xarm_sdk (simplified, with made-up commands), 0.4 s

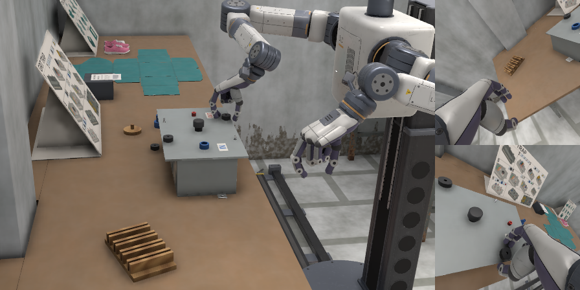R 460 -83 130, 1 -1 -100, 81 -58 1, 43, tips 15 18 124, 24 76 125, 6 76 125, -10 42 63, -22 40 57. L 379 481 218, 0 0 -100, -100 0 0, 42, tips 15 -18 124, 24 -76 126, 7 -75 126, -10 -40 66, -22 -40 59. Base. Camera 792 1525 752, -17 -90 -40, -98 18 3
right.set_servo_cartesian([460.4, -82.7, 129.8, 179.3, -0.1, 54.6])
right.set_gripper_position(384)
right.move_thumb(15.0, 17.8, 124.0)
right.move_index(23.9, 76.3, 125.3)
right.move_middle(6.2, 76.1, 125.3)
right.move_ring(-10.2, 41.7, 62.9)
right.move_little(-22.1, 39.8, 57.2)
left.set_servo_cartesian([379.1, 481.2, 218.3, -179.9, 0.1, -90.3])
left.set_gripper_position(376)
left.move_thumb(14.9, -18.0, 124.3)
left.move_index(24.2, -75.7, 125.6)
left.move_middle(6.5, -75.2, 125.6)
left.move_ring(-9.8, -40.4, 66.1)
left.move_little(-21.5, -39.6, 59.4)
base.move(0.0, 0.0, 0.0)

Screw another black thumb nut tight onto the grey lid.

right.set_servo_cartesian([460.4, -82.7, 130.8, 179.3, -0.1, 54.6])
right.set_gripper_position(379)
right.move_thumb(15.2, 18.0, 124.0)
right.move_index(23.7, 76.1, 125.3)
right.move_middle(6.2, 76.4, 125.2)
right.move_ring(-10.2, 40.8, 64.9)
right.move_little(-20.9, 39.5, 59.3)
left.set_servo_cartesian([379.1, 481.3, 218.4, -179.9, 0.1, -90.3])
left.set_gripper_position(375)
left.move_thumb(14.9, -17.8, 124.3)
left.move_index(24.2, -75.5, 125.6)
left.move_middle(6.5, -75.7, 125.6)
left.move_ring(-9.8, -39.8, 65.4)
left.move_little(-21.4, -39.6, 58.7)
